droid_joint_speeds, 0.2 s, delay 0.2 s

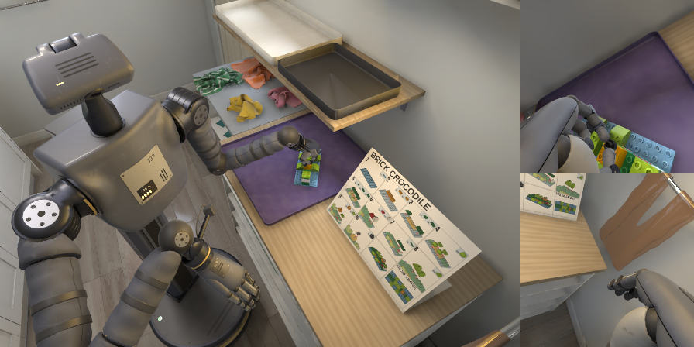R joints 64 36 -72 136 -141 101 -103, 419 -75 234, 0 0 -100, 99 15 0, 96, tips 15 -12 123, 21 106 124, 4 106 125, -13 107 122, -28 104 102. L joints -7 13 35 120 -10 -93 40, 344 530 89, 1 0 -100, -29 -96 0, 4, tips 18 -33 107, 18 -58 108, 7 -45 63, -10 -42 56, -22 -42 51. Torso joints 782. Base. Camera 676 -265 976, -40 54 -74, 85 53 -7

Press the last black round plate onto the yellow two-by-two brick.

[0.00, 0.01, 0.00, 0.00, 0.00, -0.01, 0.00, 0.00, 0.000, 0.000, 0.000, 0.000, 0.000, 0.000, 0.000, 0.000, 0.000, 0.000, 0.000, 0.000, 0.000, 0.000, 0.000, -0.01, -0.01, -0.04, 0.02, -0.07, -0.01, 0.02, 1.00, 0.000, 0.000, 0.000, 0.000, 0.000, 0.000, 0.000, 0.000, 0.000, 0.000, 0.000, 0.000, 0.000, 0.000, 0.000, 0.000, 0.000, 0.000, 0.00]
